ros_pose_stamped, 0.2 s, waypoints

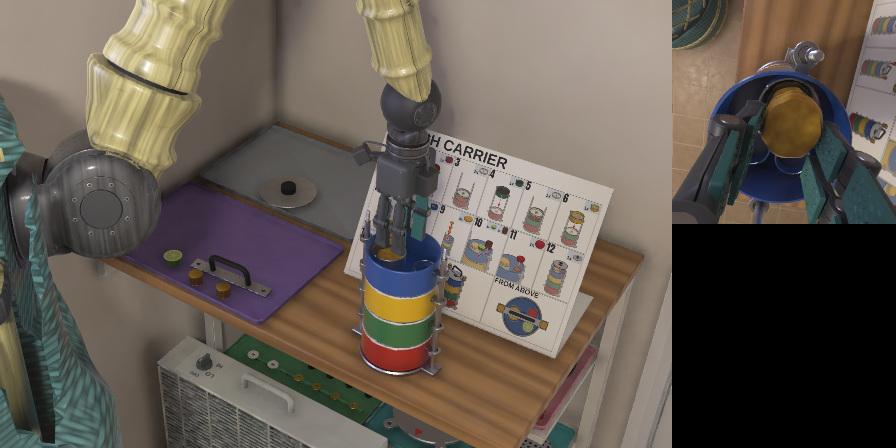R 258 -657 1106, 1 0 -100, 60 -80 0, 41. Base. Camera -882 -269 1985, 79 -20 -59, -23 -97 2
pose: {position: {x: 0.2581, y: -0.6570, z: 1.1057}, orientation: {x: 0.948, y: 0.318, z: 0.002, w: 0.001}}
gripper: {position: 0.0407}
base: {forward: 0.0000, left: 0.0000, turn_left: 0.000}

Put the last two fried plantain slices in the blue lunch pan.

pose: {position: {x: 0.2573, y: -0.6561, z: 1.1067}, orientation: {x: 0.948, y: 0.318, z: 0.001, w: 0.003}}
gripper: {position: 0.0397}
base: {forward: 0.0001, left: 0.0000, turn_left: 0.001}
